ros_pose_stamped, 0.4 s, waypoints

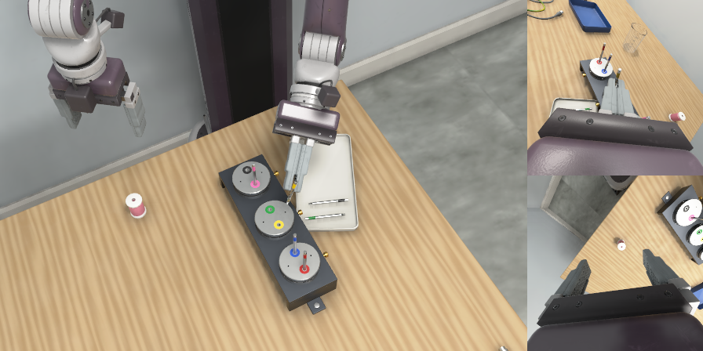R 359 -321 213, 0 0 -100, 44 90 0, 94. L 500 -67 128, 75 -45 -48, -41 -89 20, 4. Camera 1004 -222 983, -53 11 -84, 27 96 -4
right_pose: {position: {x: 0.3591, y: -0.3206, z: 0.2131}, orientation: {x: 0.228, y: 0.974, z: 0.002, w: 0.001}}
right_gripper: {position: 0.0940}
left_pose: {position: {x: 0.4996, y: -0.0670, z: 0.1282}, orientation: {x: 0.850, y: -0.133, z: 0.473, w: 0.191}}
left_gripper: {position: 0.0038}

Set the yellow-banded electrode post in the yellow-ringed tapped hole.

right_pose: {position: {x: 0.3596, y: -0.3207, z: 0.2129}, orientation: {x: 0.228, y: 0.974, z: 0.002, w: 0.000}}
left_pose: {position: {x: 0.5157, y: -0.0867, z: 0.1090}, orientation: {x: 0.812, y: -0.304, z: 0.464, w: 0.184}}
left_gripper: {position: 0.0000}
